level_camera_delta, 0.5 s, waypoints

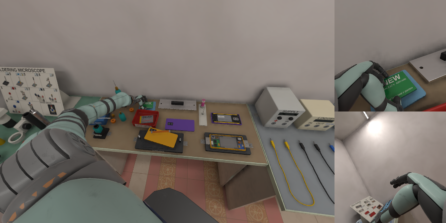R 472 499 -107, 55 -8 83, 76 -36 -54, 81, tips 13 -10 103, 18 89 104, 3 90 105. L -165 643 614, 53 85 -1, -2 0 -100, 32, tips 13 -8 92, 13 -69 92, 5 -36 62. Base. Head 37 45. Camera 658, -4 76 65, 100 5 0

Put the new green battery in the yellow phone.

R500500500500500500500 L500500500500500500484t500496500i500504499m500500498 B500500500 E499500
